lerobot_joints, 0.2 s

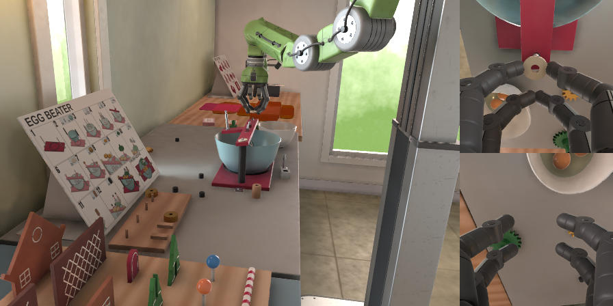R joints 37 -24 76 55 129 137 10, 394 -433 1007, 0 0 -100, 15 99 0, 43, tips 19 -30 146, 18 29 147, -18 30 147, -18 -30 147. L joints -53 16 40 48 133 131 6, 387 -215 993, 0 0 -100, 100 0 0, 19, tips 18 16 146, 18 -19 146, -18 -6 145, -18 5 146. Torso joints 846. Base. Camera 265 1153 1269, 14 -94 -31, -99 -15 3
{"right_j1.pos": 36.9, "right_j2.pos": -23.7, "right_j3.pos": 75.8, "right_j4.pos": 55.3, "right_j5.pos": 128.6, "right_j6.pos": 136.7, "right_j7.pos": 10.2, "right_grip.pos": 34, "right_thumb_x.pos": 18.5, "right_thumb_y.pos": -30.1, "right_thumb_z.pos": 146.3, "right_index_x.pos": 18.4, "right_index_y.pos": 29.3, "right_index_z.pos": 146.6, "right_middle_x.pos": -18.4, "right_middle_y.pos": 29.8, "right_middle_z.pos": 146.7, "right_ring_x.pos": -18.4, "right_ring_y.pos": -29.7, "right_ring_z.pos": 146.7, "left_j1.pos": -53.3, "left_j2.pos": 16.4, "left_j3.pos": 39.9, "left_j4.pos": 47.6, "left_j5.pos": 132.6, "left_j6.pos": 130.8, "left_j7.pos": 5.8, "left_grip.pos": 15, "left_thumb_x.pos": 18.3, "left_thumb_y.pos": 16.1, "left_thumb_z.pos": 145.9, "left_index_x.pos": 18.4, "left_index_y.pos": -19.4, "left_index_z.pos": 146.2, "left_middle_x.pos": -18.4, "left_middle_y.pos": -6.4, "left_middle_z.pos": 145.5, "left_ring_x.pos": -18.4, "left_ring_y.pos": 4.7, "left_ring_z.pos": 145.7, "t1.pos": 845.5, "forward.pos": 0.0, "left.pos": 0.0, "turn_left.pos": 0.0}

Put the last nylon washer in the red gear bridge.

{"right_j1.pos": 36.9, "right_j2.pos": -23.8, "right_j3.pos": 75.8, "right_j4.pos": 55.3, "right_j5.pos": 128.6, "right_j6.pos": 136.7, "right_j7.pos": 10.2, "right_grip.pos": 35, "right_thumb_x.pos": 18.5, "right_thumb_y.pos": -30.2, "right_thumb_z.pos": 146.3, "right_index_x.pos": 18.4, "right_index_y.pos": 28.9, "right_index_z.pos": 146.3, "right_middle_x.pos": -18.4, "right_middle_y.pos": 29.8, "right_middle_z.pos": 146.5, "right_ring_x.pos": -18.4, "right_ring_y.pos": -29.8, "right_ring_z.pos": 146.6, "left_j1.pos": -53.1, "left_j2.pos": 16.4, "left_j3.pos": 38.0, "left_j4.pos": 48.1, "left_j5.pos": 134.0, "left_j6.pos": 128.6, "left_j7.pos": 7.1, "left_grip.pos": 4, "left_thumb_x.pos": 18.3, "left_thumb_y.pos": 7.6, "left_thumb_z.pos": 142.5, "left_index_x.pos": 18.4, "left_index_y.pos": -6.9, "left_index_z.pos": 141.7, "left_middle_x.pos": -18.4, "left_middle_y.pos": 4.6, "left_middle_z.pos": 140.0, "left_ring_x.pos": -18.4, "left_ring_y.pos": -7.1, "left_ring_z.pos": 139.9, "t1.pos": 845.6, "forward.pos": 0.0, "left.pos": 0.0, "turn_left.pos": 0.0}
